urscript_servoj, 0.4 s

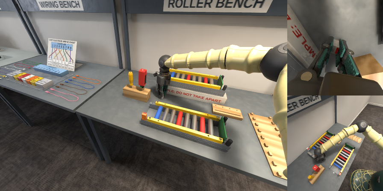R joints 113 12 59 79 119 71 12, 831 64 42, -1 0 -100, -70 72 0, 17. Torso joints 529. Base. Camera 134 21 542, 77 20 -61, 25 -97 0
servoj([1.9804, 0.2084, 1.0234, 1.3871, 2.0818, 1.2432, 0.2063])
rq_move(216)
set_torso([0.529])
set_base([0.000, 0.000, 0.0000])

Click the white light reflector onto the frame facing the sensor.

servoj([2.0046, 0.2125, 1.0427, 1.3829, 2.0963, 1.2767, 0.1806])
rq_move(254)
set_base([0.000, 0.000, -0.0002])
